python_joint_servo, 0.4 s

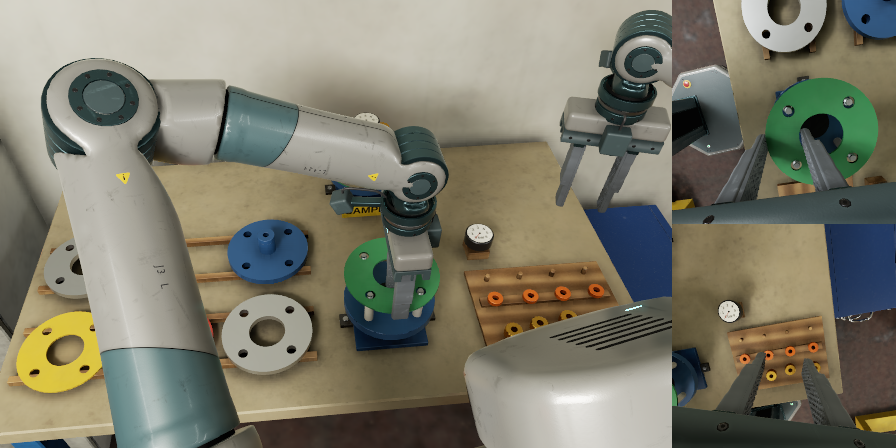R joints 118 53 -102 110 -71 95 -101, 538 -302 1062, 0 0 -100, -39 -92 0, 51. L joints 119 16 -109 117 -68 69 -2, 461 5 985, 0 0 -100, 100 -8 0, 47. Torso joints 642. Camera -33 176 1688, 68 -11 -73, -17 -99 -1
right.servo_j([2.063, 0.926, -1.773, 1.928, -1.233, 1.652, -1.757])
right.gripper.move(0.051)
left.servo_j([2.085, 0.274, -1.900, 2.049, -1.195, 1.208, -0.027])
left.gripper.move(0.047)
torso.move(0.642)

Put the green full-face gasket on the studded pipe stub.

left.servo_j([2.067, 0.270, -1.914, 2.058, -1.222, 1.192, -0.013])
left.gripper.move(0.037)
